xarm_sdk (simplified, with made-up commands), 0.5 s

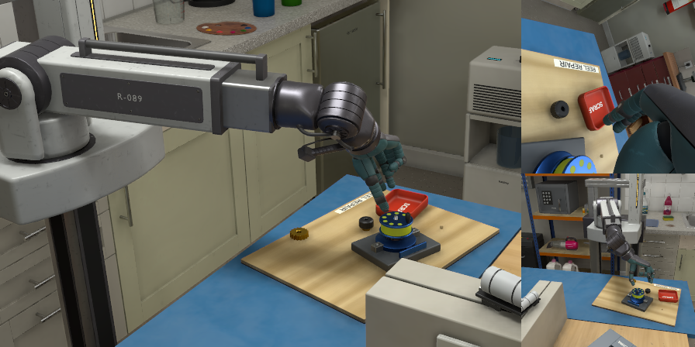R 559 307 108, 33 17 -93, -48 88 -1, 69, tips 15 5 122, 23 89 123, 6 90 123, -9 31 78, -18 32 70. Camera 1248 -819 751, -59 69 -41, 77 63 -6
arm.set_servo_cartesian([559.0, 306.5, 108.3, -179.4, 21.7, -150.9])
arm.set_gripper_position(631)
arm.move_thumb(15.1, 5.4, 122.0)
arm.move_index(23.3, 89.5, 122.8)
arm.move_middle(6.3, 89.6, 122.8)
arm.move_ring(-8.5, 31.2, 78.0)
arm.move_little(-18.0, 32.0, 69.9)

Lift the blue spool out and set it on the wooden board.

arm.set_servo_cartesian([586.3, 293.5, 108.1, -179.2, 32.6, -150.8])
arm.set_gripper_position(635)
arm.move_thumb(15.2, 5.4, 122.0)
arm.move_index(23.3, 89.6, 122.3)
arm.move_middle(6.3, 89.8, 122.8)
arm.move_ring(-8.7, 30.7, 77.2)
arm.move_little(-18.0, 31.7, 70.4)
